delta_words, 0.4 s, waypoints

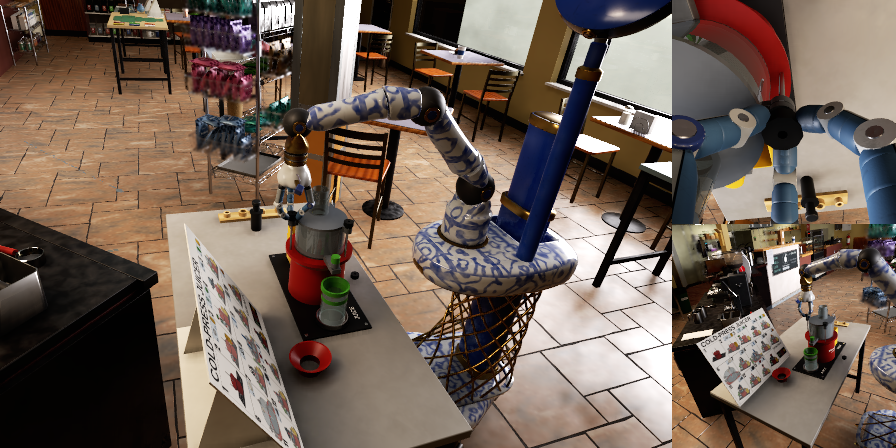R -66 604 1097, -2 100 0, -95 -2 31, 20, tips 0 -19 145, 15 9 146, -14 9 146. Base. Camera 878, 4 50 87, 100 -9 0

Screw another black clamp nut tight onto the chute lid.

R right 3 down 1 near 1 tipnear 1 cw 50 close 15t500520489i478482484m523483484 B500500500
